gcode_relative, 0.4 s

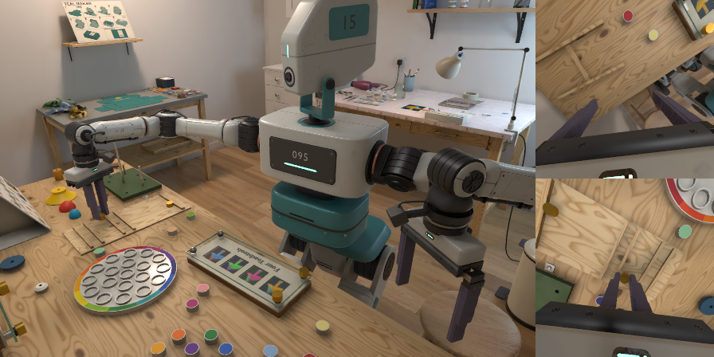R 439 -545 43, 0 0 -100, 98 17 0, 22. L 346 394 126, -1 -1 -100, -58 -82 1, 128. Base. Camera 907 479 617, -71 -55 -43, -60 80 -3

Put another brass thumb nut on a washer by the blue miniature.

T1 G91 G1 X-22.2 Y61.1 Z45.2 A-0.1 B-0.3 C14.4 S12.6
